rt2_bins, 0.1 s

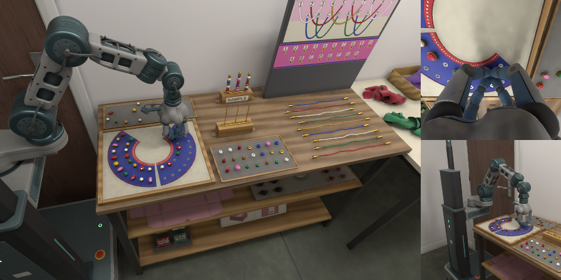R 79 -579 48, 0 0 -100, 70 -72 0, 7, tips 0 -13 157, 13 0 156, 0 13 156, -13 0 156. Base. Camera -612 -480 787, 63 -23 -74, -26 -96 7

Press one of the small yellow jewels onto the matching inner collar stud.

0 135 127 130 128 128 135 227 128 126 128 130 128 129 128 130 129 126 128 129 128 128 128
